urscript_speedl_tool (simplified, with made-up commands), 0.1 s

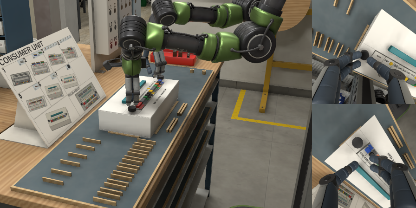R -3 497 1377, 4 100 -4, 62 -5 -79, 24, tips 0 -21 145, 12 20 147, -12 20 147. L -67 498 1128, 0 100 0, -12 0 99, 11, tips 0 15 145, 12 -14 146, -12 -13 146. Base. Camera 1509, 1 41 91, 100 -1 0

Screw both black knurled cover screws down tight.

right: speedl(in_tool([0.081, -0.037, 0.000, 0.12, -0.03, 0.46]), a=5)
right: rq_move(206)
right: set_thumb([0.000, 0.000, 0.000])
right: set_index([0.000, 0.000, 0.000])
right: set_middle([0.000, 0.000, 0.000])
left: speedl(in_tool([0.000, 0.000, 0.000, 0.00, 0.00, 0.00]), a=5)
left: rq_move(231)
left: set_thumb([0.000, 0.000, 0.000])
left: set_index([0.000, 0.000, 0.000])
left: set_middle([0.000, 0.000, 0.000])
set_base([0.000, 0.000, 0.00])
